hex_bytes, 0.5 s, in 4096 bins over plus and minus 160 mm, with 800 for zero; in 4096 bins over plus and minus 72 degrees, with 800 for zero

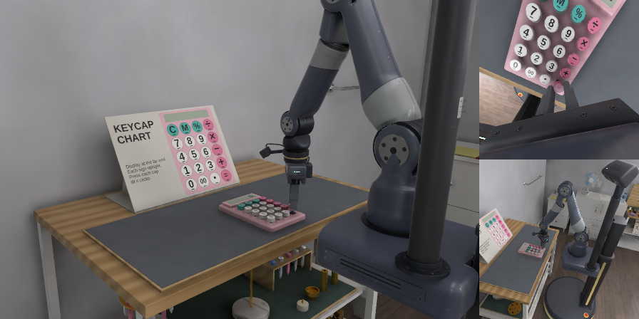R 152 416 1093, 0 100 0, 4 0 100, 20. Base. Camera 474, 0 26 97, 100 -1 0

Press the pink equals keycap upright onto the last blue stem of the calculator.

7F08008EC800800800FFF800800800
